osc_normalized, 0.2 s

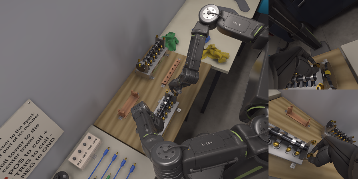R 423 -25 158, -21 8 -98, 93 -29 -22, 2, tips 12 28 104, 13 48 105, 6 38 52, -8 35 47, -18 35 42. L 436 230 158, 20 6 -98, 93 31 21, 2, tips 13 -28 104, 13 -48 105, 5 -38 53, -9 -36 47, -18 -35 42. Base. Camera 274 560 1108, 33 -45 -83, -88 -46 -10

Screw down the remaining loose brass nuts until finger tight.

[0.001, -0.005, 0.000, -0.003, -0.007, -0.485, 1.00, 0.000, 0.000, 0.000, 0.000, 0.000, 0.000, 0.000, 0.000, 0.000, 0.000, 0.000, 0.000, 0.000, 0.000, 0.000, 0.000, 0.007, -0.001, -0.001, 0.003, -0.475, 1.00, 0.000, 0.000, 0.000, 0.000, 0.000, 0.000, 0.000, 0.000, 0.000, 0.000, 0.000, 0.000, 0.000, 0.000, 0.000, 0.000, 0.000, 0.000]
